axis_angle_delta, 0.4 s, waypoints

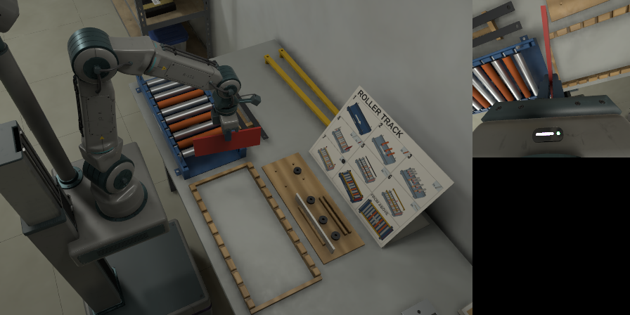R 428 -9 992, 0 0 -100, -19 -98 0, 5. Base. Camera 110 -785 1967, 25 56 -79, 91 -41 0

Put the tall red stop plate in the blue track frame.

position: -3.4 4.4 -2.4; rotation: 0.00 0.03 1.00 11.5; gripper: 0.0
base: 0.0 0.0 0.0
